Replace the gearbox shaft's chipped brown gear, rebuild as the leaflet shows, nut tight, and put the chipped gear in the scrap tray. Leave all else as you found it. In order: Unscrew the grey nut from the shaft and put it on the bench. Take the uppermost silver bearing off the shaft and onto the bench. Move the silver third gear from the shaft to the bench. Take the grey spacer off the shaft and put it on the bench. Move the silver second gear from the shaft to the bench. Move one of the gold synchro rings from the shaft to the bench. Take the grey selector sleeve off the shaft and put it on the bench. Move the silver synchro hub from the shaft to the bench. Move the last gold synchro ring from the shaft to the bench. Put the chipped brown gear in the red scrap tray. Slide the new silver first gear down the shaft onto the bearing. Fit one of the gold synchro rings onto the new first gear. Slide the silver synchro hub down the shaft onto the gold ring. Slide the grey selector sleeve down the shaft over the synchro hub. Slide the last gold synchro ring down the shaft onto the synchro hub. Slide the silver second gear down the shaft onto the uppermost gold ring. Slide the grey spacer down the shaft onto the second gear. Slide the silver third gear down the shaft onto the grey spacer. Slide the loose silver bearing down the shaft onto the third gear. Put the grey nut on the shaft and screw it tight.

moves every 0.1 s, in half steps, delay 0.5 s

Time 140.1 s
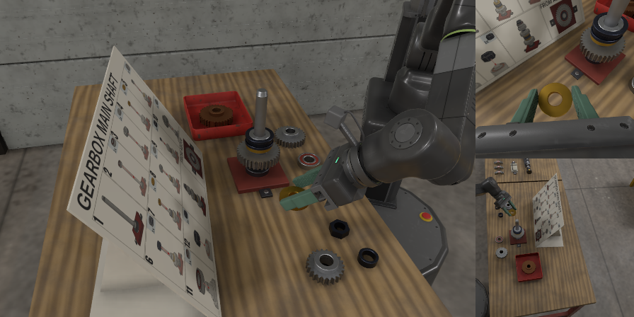C538 R524611375436571531544500590052e599518422

R476424560
R471446575
R467476587
R467498587
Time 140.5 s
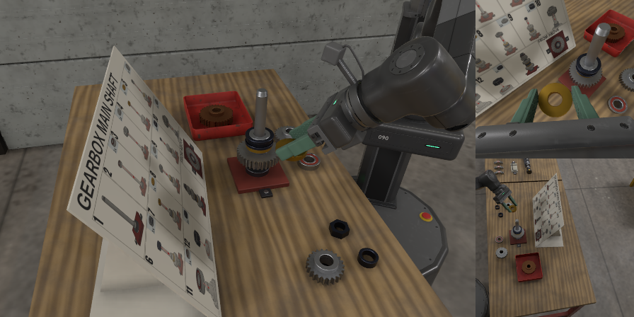C538 R520590384437571531544500590052e601508435

R473506571
R483506548
R491502524
hold
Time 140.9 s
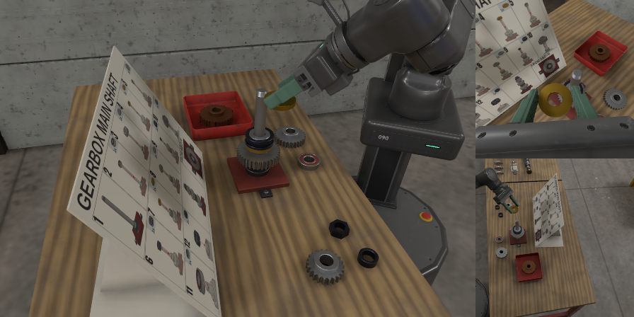C538 R514579399436571531544500590052e601500448

hold
hold
hold
R502510503
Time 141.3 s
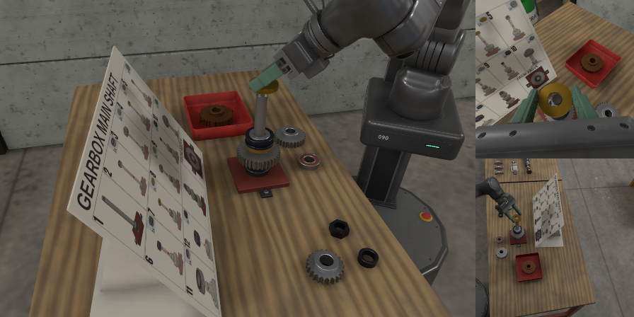C538 R509580410436571531544500590052e600498453

R502524503
R501534502
R503542501
R501560502
R501576502
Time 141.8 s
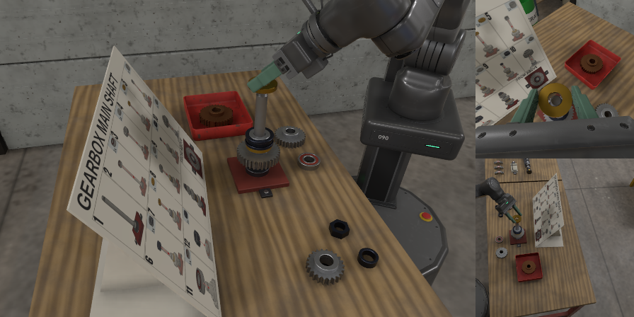C538 R509580410436571531544500590052e600498453

R503574501
R503560501
R501538502
R501522502498500501540
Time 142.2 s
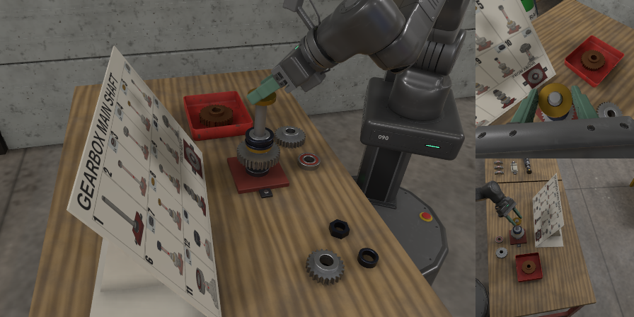C538 R509589411436570531544500590052e597501449

R503508501500500500540
R503502501500500500540
R503500501499500498540
R501500502499500498540
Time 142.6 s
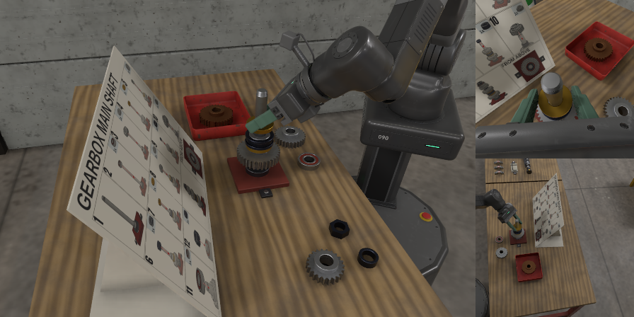C538 R509605411436570532544500590052e593505444

R501498502500500500525
hold
hold
hold
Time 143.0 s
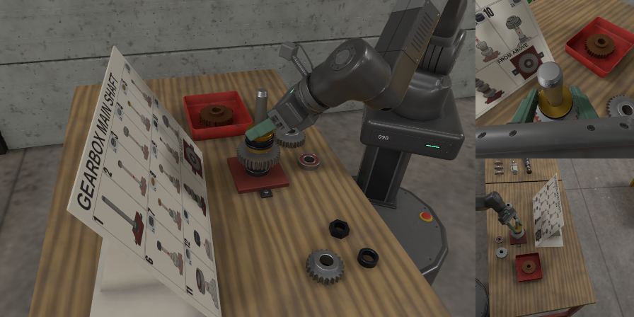C538 R509607411436570531544500590057e593506443

hold
hold
hold
R527492490
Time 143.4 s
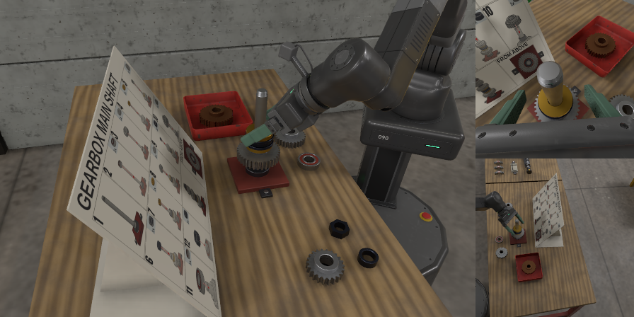C538 R509607410437571531544500590092e593506443

R554488481
R574492490
R580502511
R564512550
R541526581
R529532595
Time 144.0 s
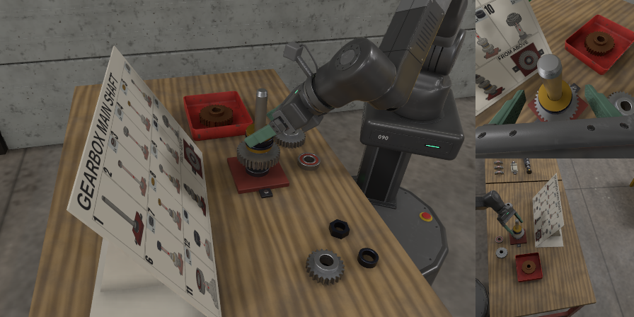C538 R515605408437571531544500590093e596505443

R527532596
R528536594
R527540585
R520540558
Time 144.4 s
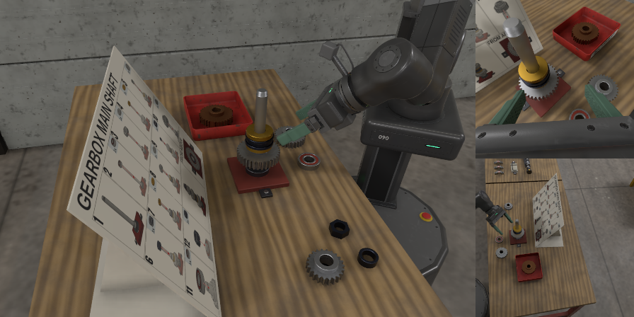C538 R528608417436570531544500590093e602500448

R510536531
R506524513
hold
hold
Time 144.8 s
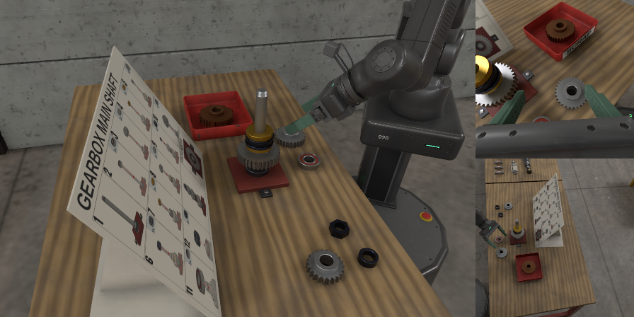C538 R534617437436571531544500590093e602498454

hold
R490518506
R479536511
R477540512
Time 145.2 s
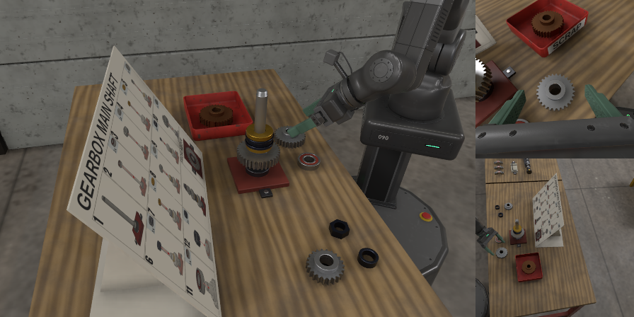C538 R536622441437571531544500590093e599499452

R482534509
R488526507
R492516505
R498506504
R501502502
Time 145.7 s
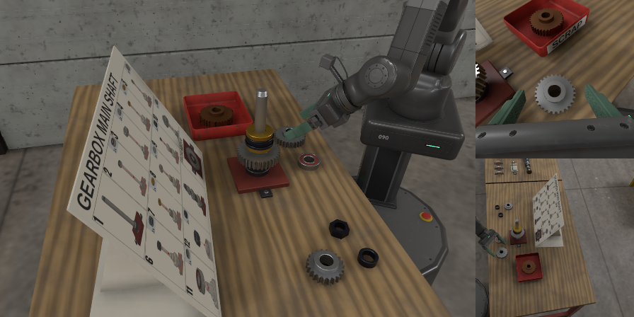C538 R533627443437571532544500590093e592503449

hold
R501498502498500501460
R501498502498500501460
R503498501500500500460
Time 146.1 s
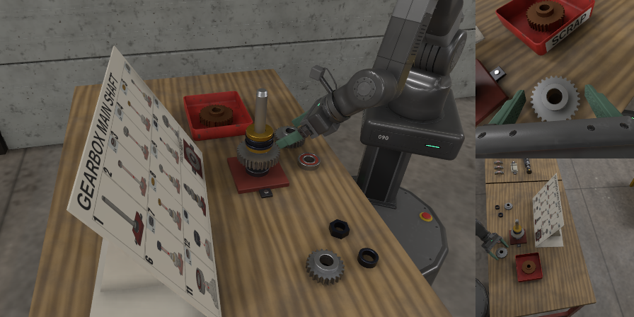C538 R530632444437571532544500590093e587506447

R503498501500500500460
R501498502500500500460
R501498502500500500490
R500498500500500500490
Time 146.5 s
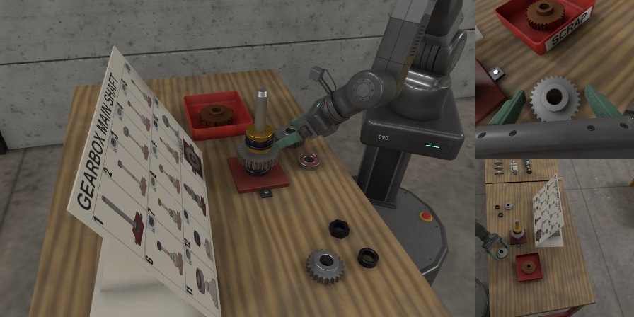C538 R530632444436571531544500590093e587506448

R500498500500500500490
hold
hold
hold
hold
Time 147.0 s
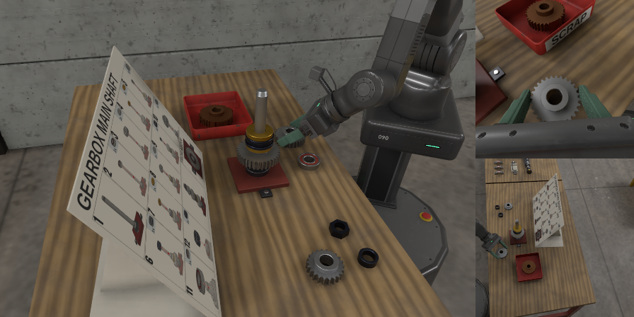C538 R530632444437571531544500590074e587506448

R503472501
R503442501
R501414497
R497398492
R492396484
R487400475
R483402468
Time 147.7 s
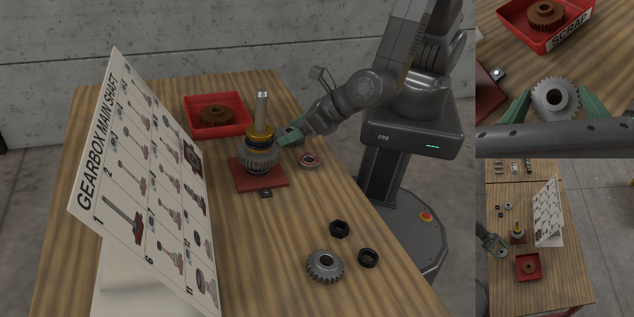C538 R530629444437571531544500590074e592502451

R481402465
R480404463
R476408461
R470422448
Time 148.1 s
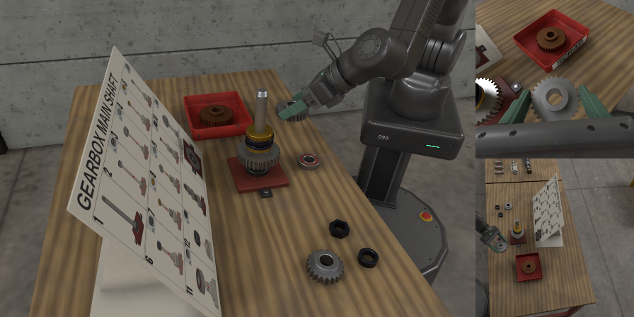C538 R528608441437571531544500590074e605494464

R462444434
R454474423
R453498421
R464506438
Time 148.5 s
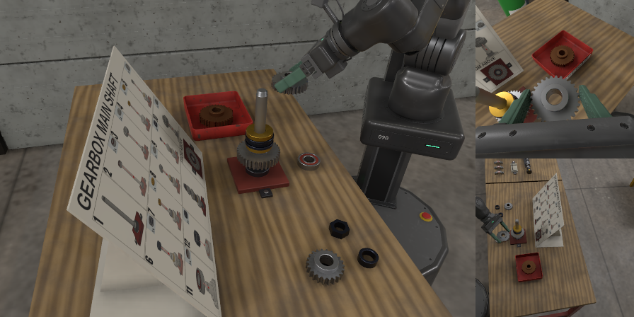C538 R524587434437571531544500590074e610491469

R475504459
R488498481
hold
hold
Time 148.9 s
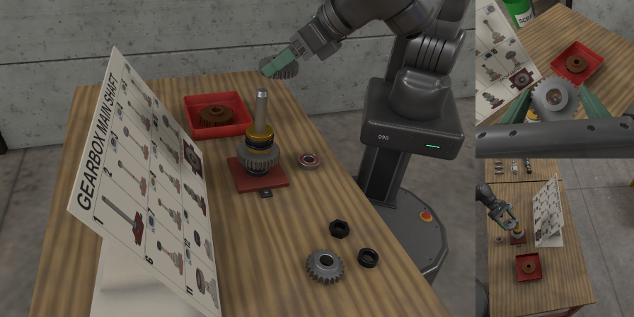C538 R514578419437571531544500590074e604495459

hold
hold
hold
hold
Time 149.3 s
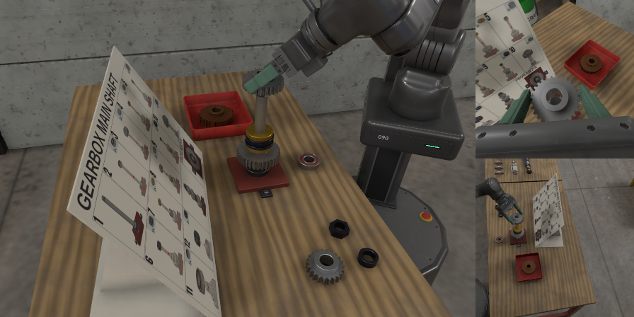C538 R509580411437571531544500590074e601498454

R506496501
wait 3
R501508502
R501522502
R503530501501500502500
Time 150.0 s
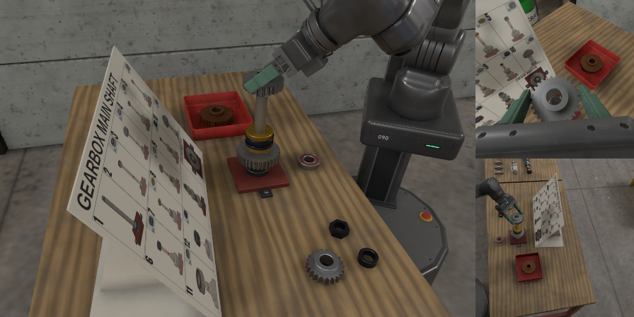C538 R509580411437571531544500590074e601498454

R503536501
R503552501
R503566501
R504566502
R504552502
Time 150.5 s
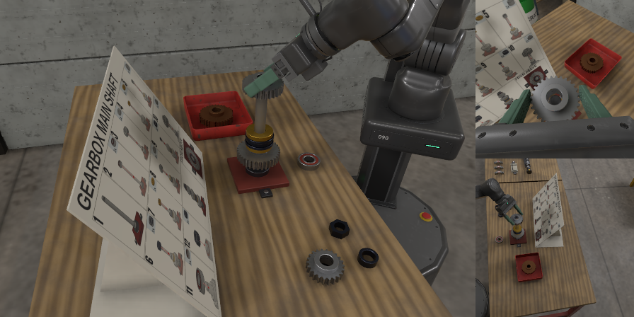C538 R509583411437571531544500590074e599499452

R504532502
R503520501500500500519
R503508501
hold
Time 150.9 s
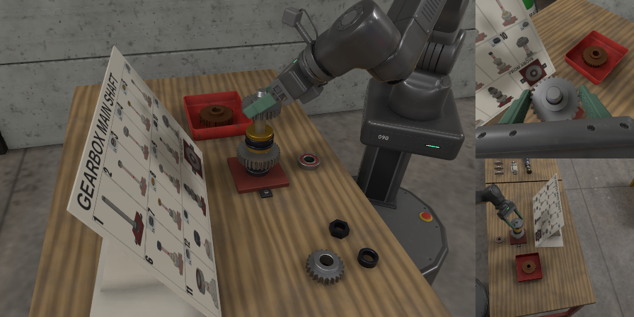C538 R509597411436570531544500590074e595503447

hold
hold
hold
hold
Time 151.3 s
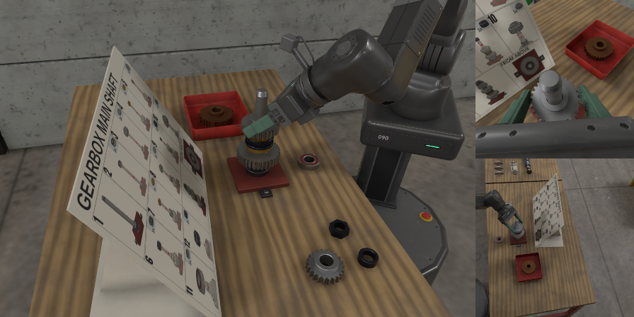C538 R509604411436570531544500590074e594505444

hold
R527492490
R553486476
R571490456
R575502439500500500460
R573514428500500500460
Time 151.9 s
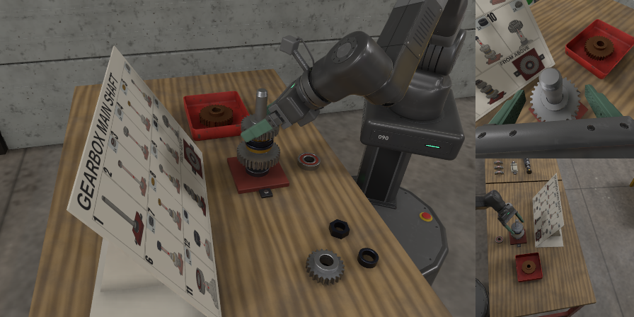C538 R509604411436570531544500590093e594505444

R567522423499500498460
R564528420
R564528420500500500460
R564528420500500500481
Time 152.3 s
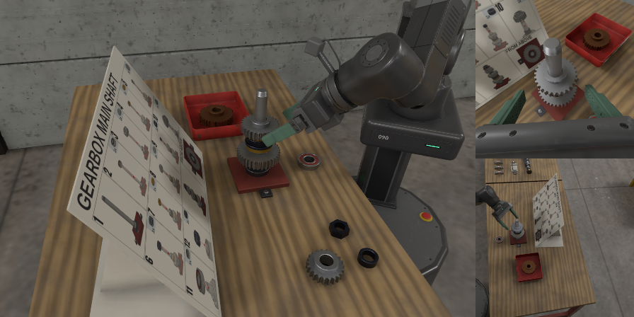C538 R523603401436570531544500590093e601504441

R562526421
R562526421
R562528421
R560528423
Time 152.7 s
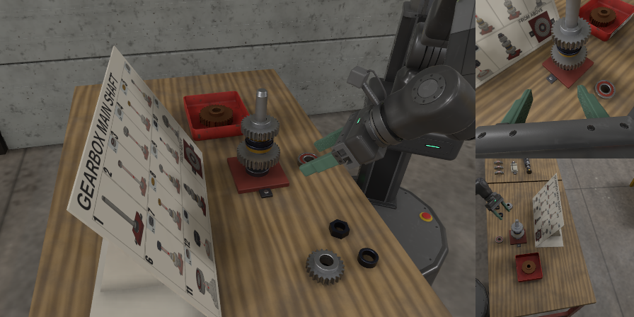C538 R537609383436570531544500590052e606511429

R558528426
R543528445
R527528467
R511516488
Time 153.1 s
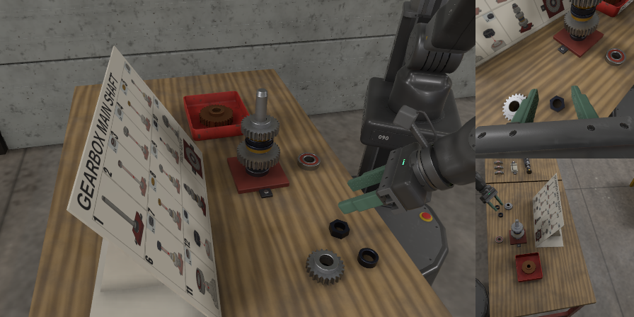C538 R551615365436570531544500590051e613520416

R503504498
hold
hold
hold
